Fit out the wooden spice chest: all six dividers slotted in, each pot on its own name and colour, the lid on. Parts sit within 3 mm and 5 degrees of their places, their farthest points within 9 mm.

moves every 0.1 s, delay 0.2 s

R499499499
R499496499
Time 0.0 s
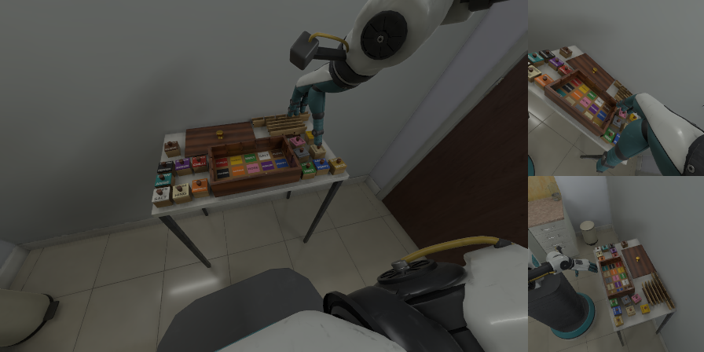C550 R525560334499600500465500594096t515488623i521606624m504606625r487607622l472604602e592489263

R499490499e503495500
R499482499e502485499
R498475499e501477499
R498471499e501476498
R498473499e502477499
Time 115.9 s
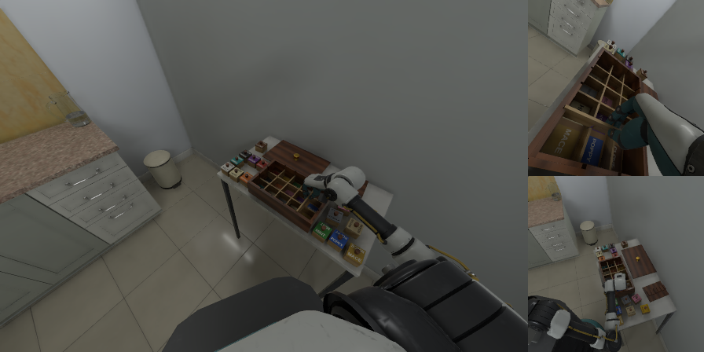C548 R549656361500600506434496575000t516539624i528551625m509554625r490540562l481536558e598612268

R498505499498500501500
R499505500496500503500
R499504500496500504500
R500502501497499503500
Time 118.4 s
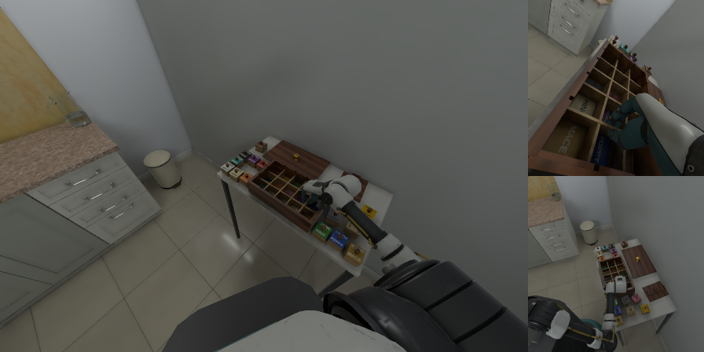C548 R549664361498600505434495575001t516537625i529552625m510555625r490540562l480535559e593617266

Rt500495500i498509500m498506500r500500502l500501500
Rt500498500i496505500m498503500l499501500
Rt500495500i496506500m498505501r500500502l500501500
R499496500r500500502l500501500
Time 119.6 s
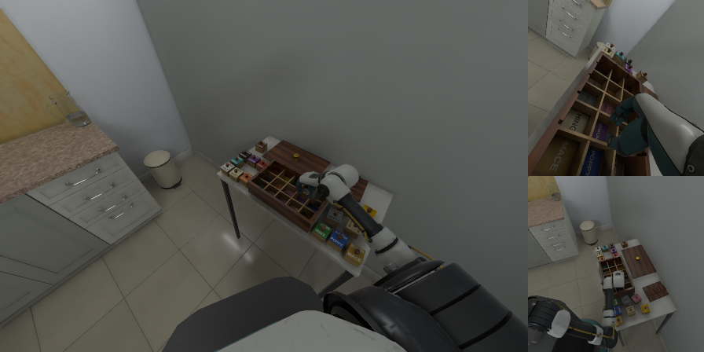C548 R540652365498600505435495576022t515528624i524565625m507565625r490540566l479539559e581622274

R444491529500502500500
R443496528
R443498528500502501500
R443500527
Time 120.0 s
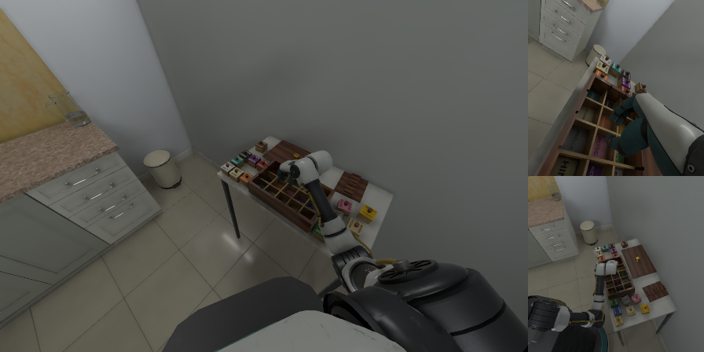C548 R519648376498600505437495578022t515528624i524565625m507565625r490540566l479539559e549628285

R443501528500502500500
R444504527500502500500
R447508526
R455514522501502501500
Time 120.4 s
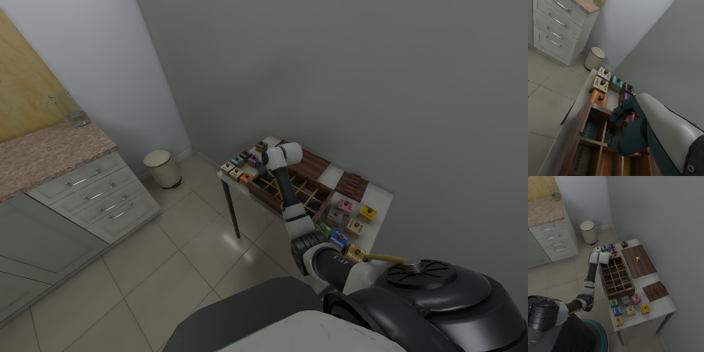C548 R497648388497600504439495579022t515528624i524565625m507565625r490540566l479539559e526622294

R467516516
R481516509
R491511504501501500500
R498507500
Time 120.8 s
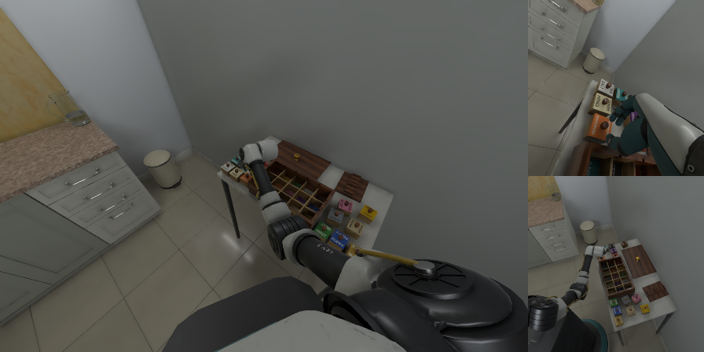C548 R481654395497600504440495580022t515528624i524565625m507565625r490540566l479539559e516615299

R500503499
hold
hold
hold
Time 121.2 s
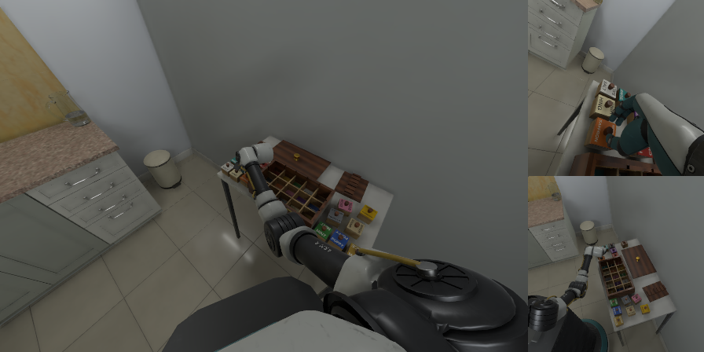C548 R480657396497600504441495580022t515528624i524565625m507565625r490540566l479539559e515614299

hold
hold
R500498498
hold
R500498498
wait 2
R500503499500501500500
R501507499
R501510499500501500500
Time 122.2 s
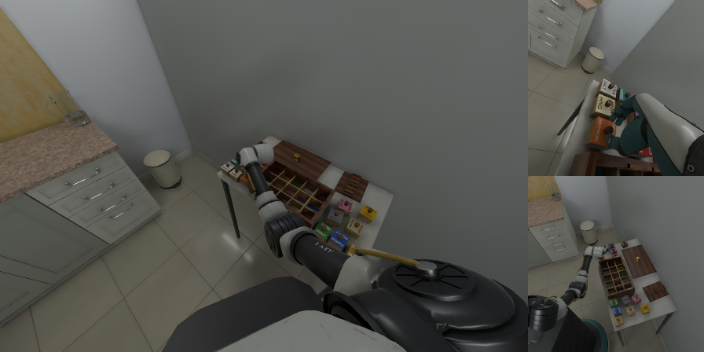C548 R480657396497600504441495580022t515528624i524565625m507565625r490540566l479539559e516615299

R500509499
hold
hold
hold
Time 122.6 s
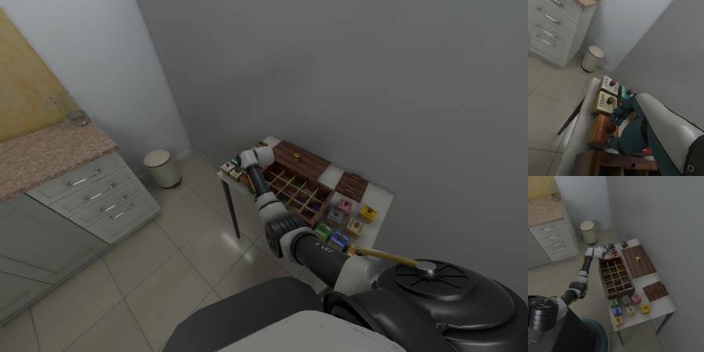C548 R480661396497600504442495581022t515528624i524565625m507565625r490540566l479539559e516615299

R499499499t500504500i500495500m500496500
R499500499
Rt500504500i500495500m500495500
Rt500503500i500495500m500495500
Rt500503500i500495500m500495500
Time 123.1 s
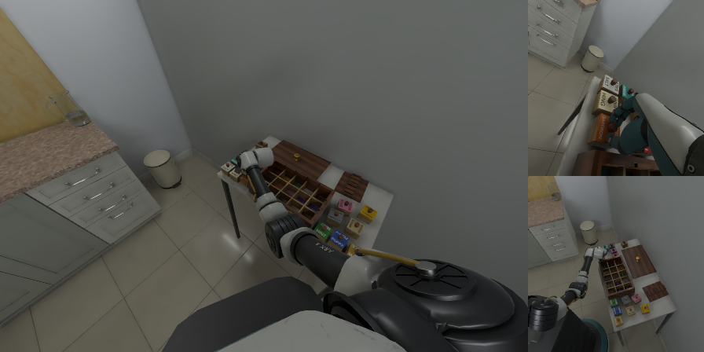C548 R480662396497600504442495581015t515531624i524561625m507562625r490540566l479539559e516615299

Rt500499500i500499500m500495500
Rt500501500i499498500m500499500
Rt500507498i499497499m499499499r500500499l500500499
Rt501510497i499496498m499499498r500500497l500500497
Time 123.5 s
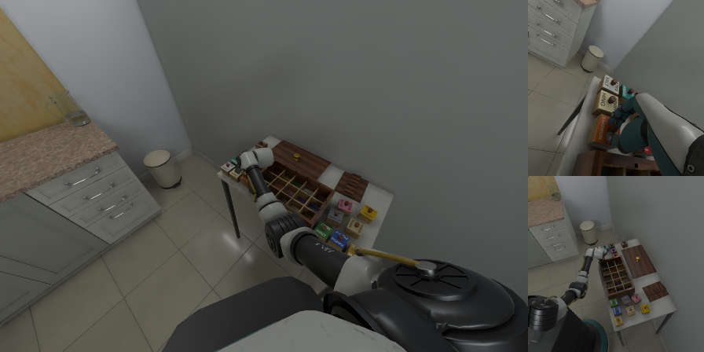C548 R480662396497600504442495581012t515531624i524558626m507557626r490540566l479539559e516615299

Rm500498498l501500497
Ri499495499m500496499r500500497
R500496499i499494498m500496499r500500497l501501497
R500494498t500508498i499493498
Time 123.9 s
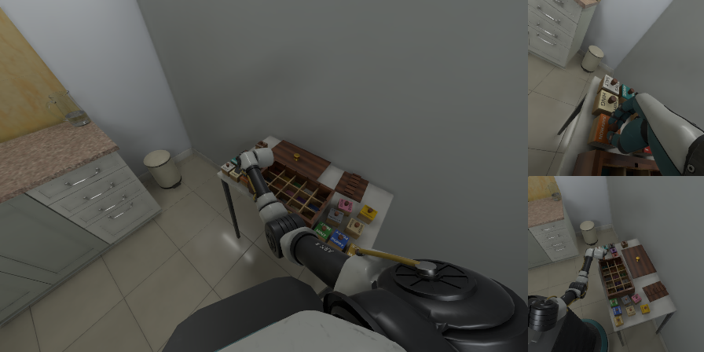C548 R480662396497600504442495581010t515533624i524559625m506558625r490540563l479539557e516615299

R500488498r500500497
R499479499r500500497l500500498
R499465499t501509498l500500498
R499451499m500496498r500501498
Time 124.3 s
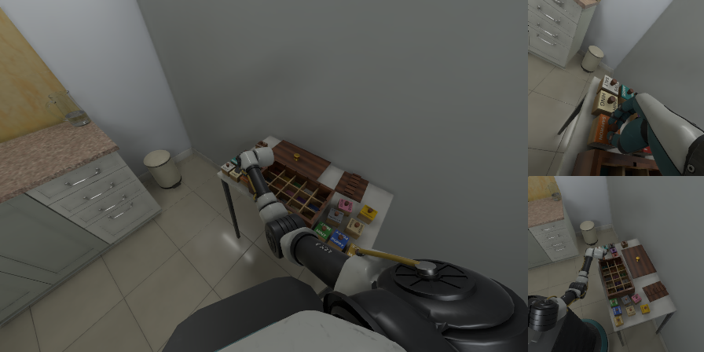C548 R480660396497600504442495581009t515533624i524557625m506557625r490540560l479540554e516615298

R503442498t502511497l500501499
R508438497t502512497i498494498m500495498r499501499l500501499
R522447492r499501499
R539463487500499501500i498493498l500501499
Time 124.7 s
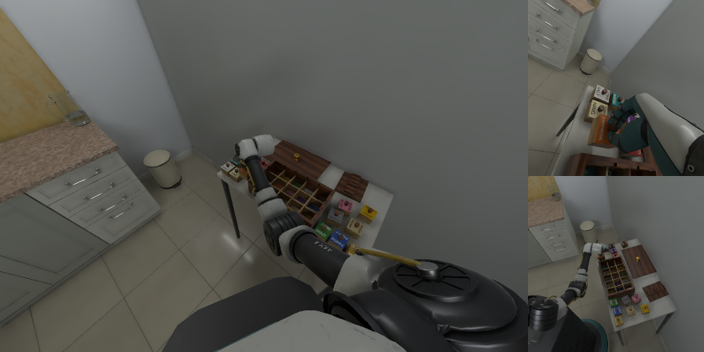C548 R481641396497600505442494581009t515533624i524557625m506557625r491541558l479540552e515613301

R552481483500498501500r500501499
R559492481501497501500
R559502480
R555513481501498501500r500502499
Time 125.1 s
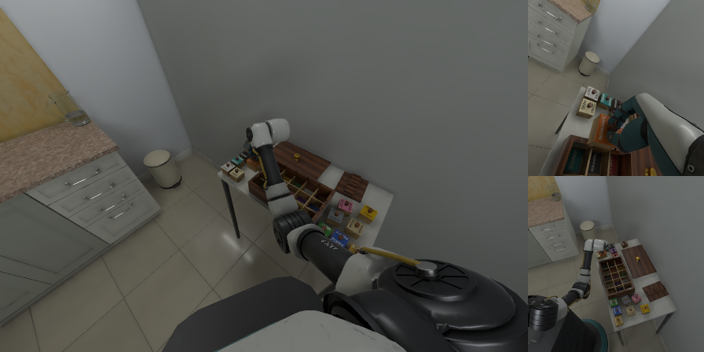C548 R497629392496600505441493580009t515533624i524558626m506557625r490542557l478541551e529618300

R544525485
R530536489
R514537494500499500500
R505529497
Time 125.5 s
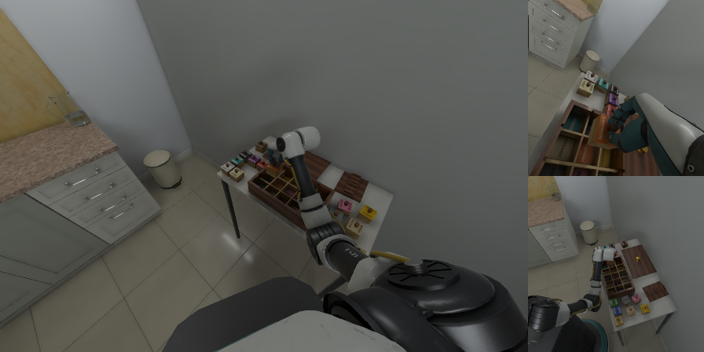C548 R516636386494600507439491579009t515533624i524558626m506557625r490543556l478541551e549624293

R501517499
R500508499
R500503498
R500500498
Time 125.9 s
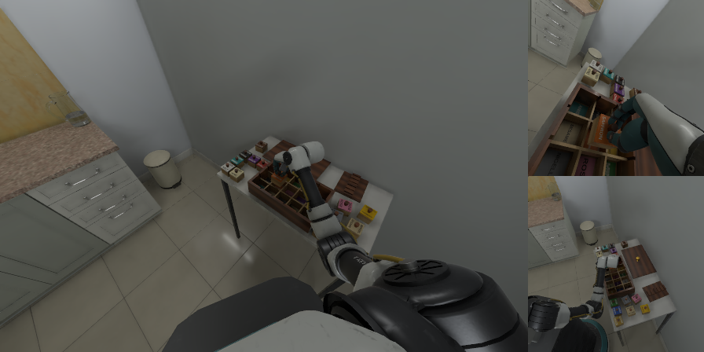C548 R519646385494600506438492578009t515533624i524558626m506557625r490543556l478541551e551625290

hold
hold
hold
hold
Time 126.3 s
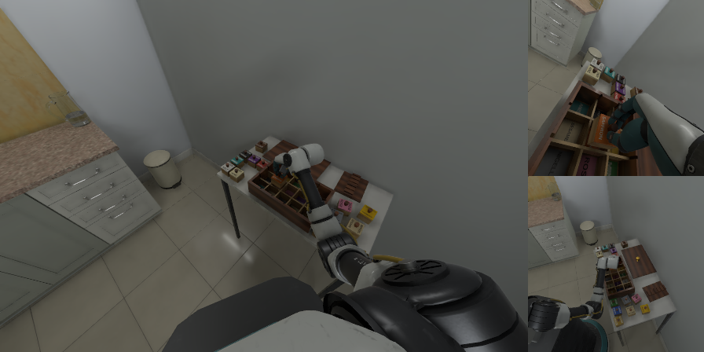C548 R519647385495600506438492578009t515533624i524558626m506557625r490543556l478541551e552626290

hold
R498498499
hold
R499498499
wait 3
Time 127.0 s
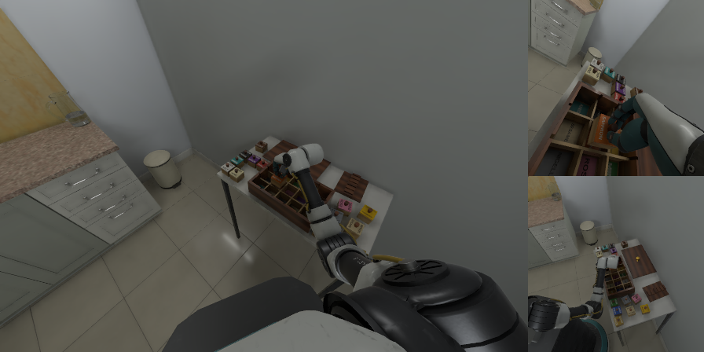C548 R519647385495600506438492578009t515533624i524558626m506557625r490543556l478541551e551626290

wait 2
R499499499499501500500
R499501500498502499500
R499503501497502499500
R500504500497502499500
R500504499
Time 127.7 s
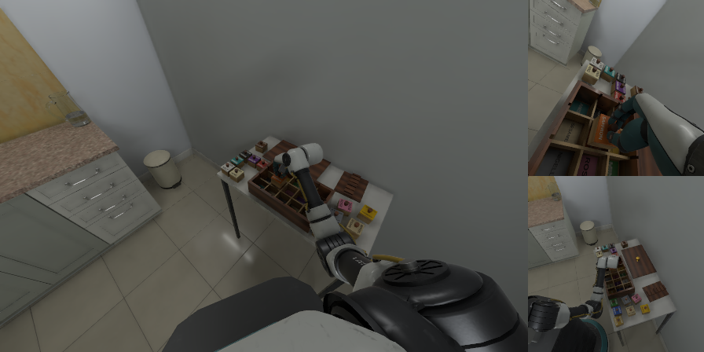C548 R519648385495600504440494580009t515533624i524558626m506557625r490543556l478541551e550625291

R500503499
R499504499
R499505499
R499505498
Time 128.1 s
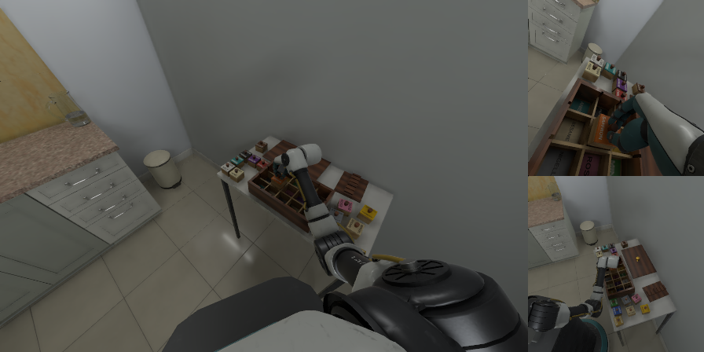C548 R519650385496600503441495580009t515533624i524558626m506557625r490543556l478541551e549625291

R500504499
R500504499
R500504499
R499504498
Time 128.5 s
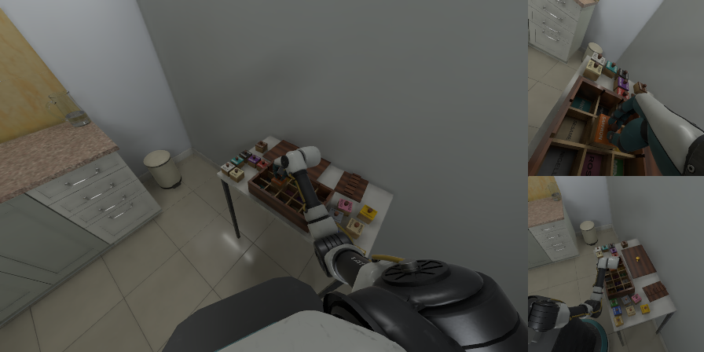C548 R519653385496600503441495580009t515533624i524558626m506557625r490543556l478541551e549626290

R499504498
R499504499
R500505499
R500504499
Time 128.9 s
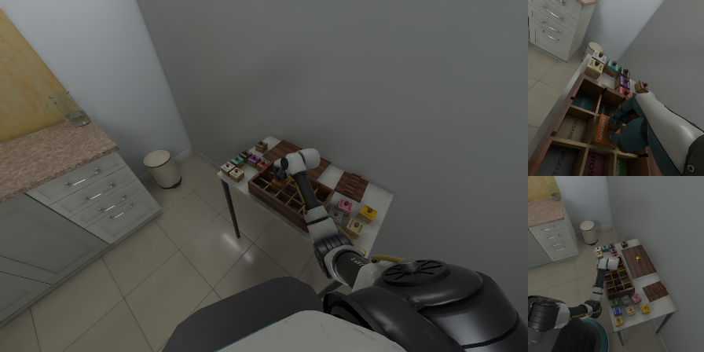C548 R519656385496600502441496580009t515533624i524558626m506557625r490543556l478541551e549626289

R499504499
R499504499
R499505499
R499504498
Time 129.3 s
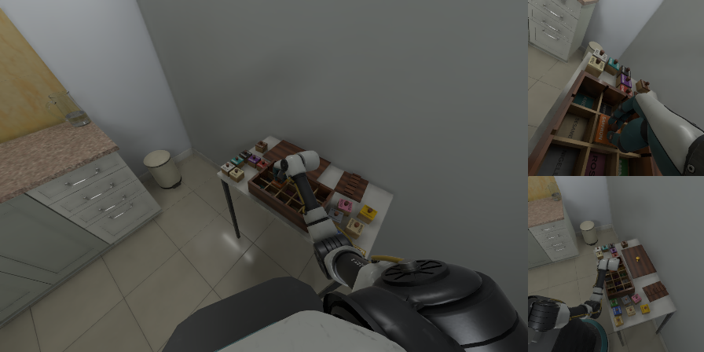C548 R519658385496600502441496580009t515533624i524558626m506557625r490543556l478541551e549626289

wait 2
R500499499t501507498i499495498m500497499
R500498499t500502500i500499500m500499500
Rt500498500i500502500m500502500
Rt500496500i500504500m500504500
R499498499
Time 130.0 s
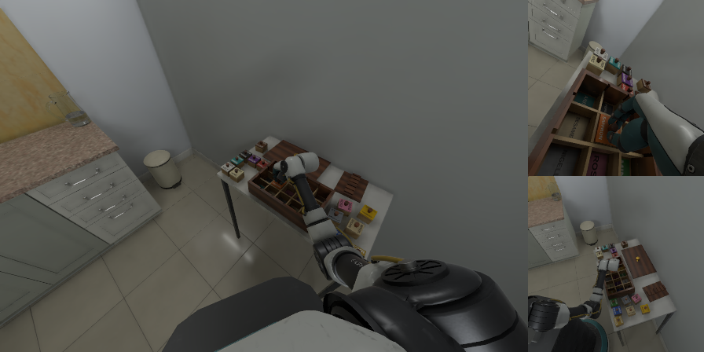C548 R519659385496600503441495580010t515533625i524558626m506557625r490543556l478541551e549627289

hold
Rt500501500i500503500m500502500r500499502l500499502
R499496499t500499500i500504500m500504500r500498506l500498505
R499494499m500504500r500498504l500499504
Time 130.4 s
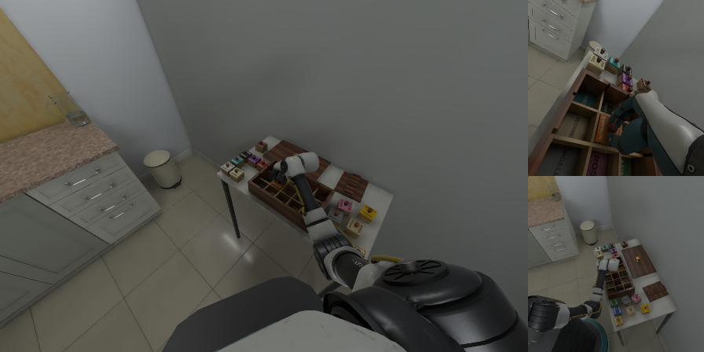C548 R519659385496600502441496580017t515529624i524562626m506561625r490543556l478541551e549627289

R498488499r500497504
R496481500501500500500r500498504l500500502
R486475504502499501500
R470471509502499502500
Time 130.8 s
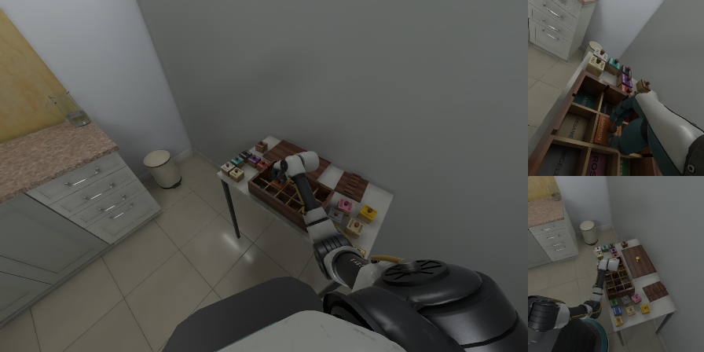C548 R518657385496600503441495580022t515529624i524566626m506565625r490540561l478540555e548626289

R455474514503498502500r500500502l501500502
R446483518504498502500
R441493520505497503500r500501501
R441498520505498503500r500501501l500500501
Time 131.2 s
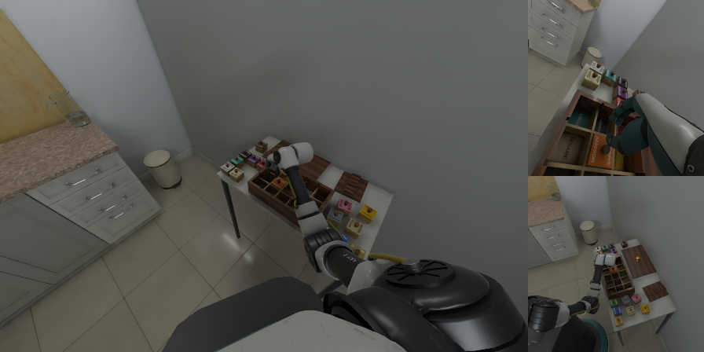C548 R506647390493600506439491579022t515529624i524566626m506565625r490539565l478540558e535623295

R441501520506498503500
R442503519506498503500
R446509518505498503500l500499501
R453515515504498503500
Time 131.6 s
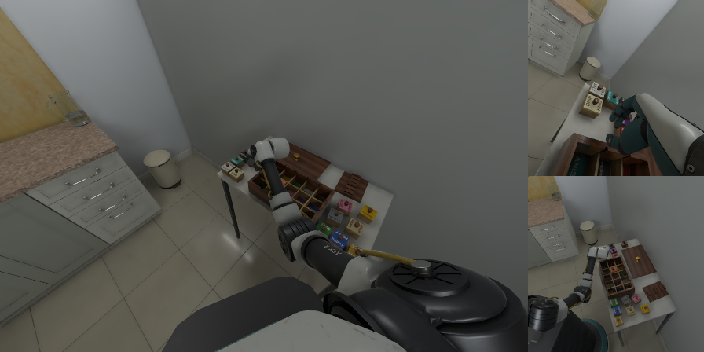C548 R483647398489599512437484576022t515529624i524566626m506565625r490540566l479540559e519616299

R466518510503499502500
R481516505
R493512502502500501500
R499507500
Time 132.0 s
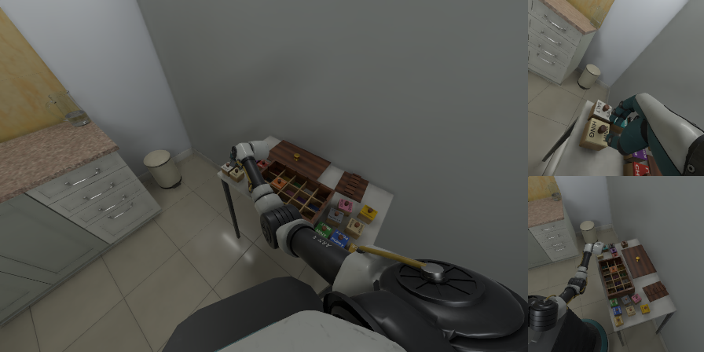C548 R467653404486598516436479574022t515529624i524566626m506565625r490540566l478539560e512608303

R500503499
R500500499
hold
hold
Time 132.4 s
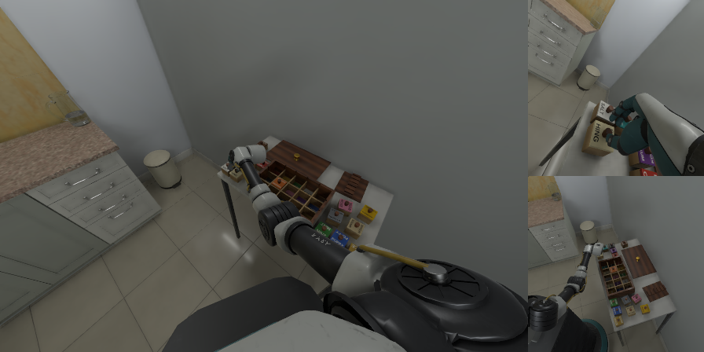C548 R466656405485597517436477574022t515529624i524566626m506565625r490540566l478539560e511608304

hold
hold
hold
R500498498
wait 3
R500503499
R501509499
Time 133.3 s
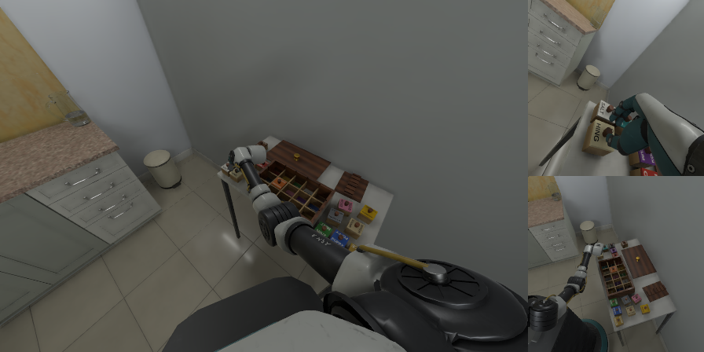C548 R466656405485597517436477574022t515529624i524566626m506565625r490540566l478539560e511608304

R501511499
R500509500
R499505499
hold
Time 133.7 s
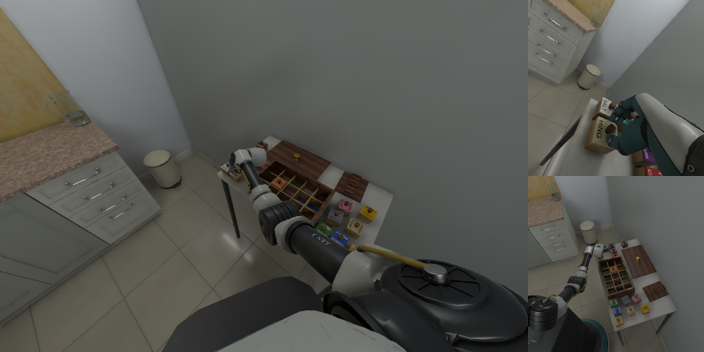C548 R466660405485597517436477574022t515529624i524566626m506565625r490540566l478539560e512608304

hold
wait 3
R499500499
hold
Rt501499500
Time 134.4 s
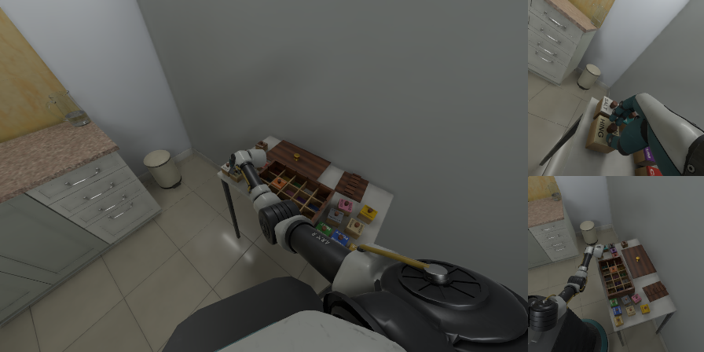C548 R466661405485597517436477574022t515529624i524566626m506565625r490540566l478539560e512607305

hold
hold
Rt500504500i499493499m500495500
R499501498
Rt500504500i500494500m500495500
